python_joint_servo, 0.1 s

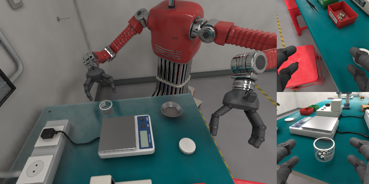R joints 67 23 -38 89 82 -49 59, 710 18 73, 41 87 -26, 90 -43 0, 96, tips 18 -56 147, 18 56 147, -18 56 147, -18 -56 147. L joints 12 91 12 115 -121 64 -40, 592 544 89, 68 25 -69, 32 -95 -2, 96, tips 18 56 147, 18 -56 147, -18 -56 147, -18 56 147. Torso joints 191. Camera 959 507 525, -53 -52 -67, -66 75 -7
right.servo_j([1.165, 0.394, -0.666, 1.559, 1.432, -0.848, 1.033])
right.gripper.move(0.096)
right.move_thumb(0.018, -0.056, 0.147)
right.move_index(0.018, 0.056, 0.147)
right.move_middle(-0.018, 0.056, 0.147)
right.move_ring(-0.018, -0.056, 0.147)
left.servo_j([0.205, 1.586, 0.214, 2.004, -2.107, 1.122, -0.700])
left.gripper.move(0.096)
left.move_thumb(0.018, 0.056, 0.147)
left.move_index(0.018, -0.056, 0.147)
left.move_middle(-0.018, -0.056, 0.147)
left.move_ring(-0.018, 0.056, 0.147)
torso.move(0.191)

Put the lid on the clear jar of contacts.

right.servo_j([1.168, 0.396, -0.667, 1.562, 1.432, -0.849, 1.037])
left.servo_j([0.309, 1.605, 0.088, 1.995, -2.065, 1.066, -0.729])
left.move_index(0.018, -0.056, 0.146)
left.move_middle(-0.018, -0.056, 0.146)
left.move_ring(-0.018, 0.056, 0.146)
torso.move(0.190)
